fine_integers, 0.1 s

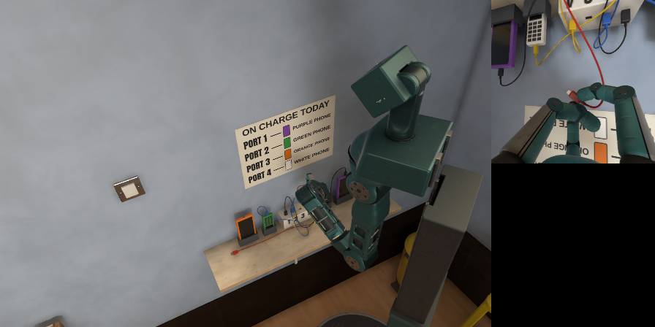R 385 -219 228, 60 -60 -52, 80 44 42, 23, tips 0 29 106, 13 8 136, -13 8 136. Base. Camera -116 713 1285, 51 -57 -65, -81 -58 -12
38493,-21902,22829,12826,16917,-1638,2327,0,2920,10634,1349,779,13646,-1301,751,13639,0,0,0

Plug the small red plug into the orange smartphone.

42188,-17501,23314,13016,15684,517,803,0,2928,10624,251,180,12842,-204,153,12837,2,1,0
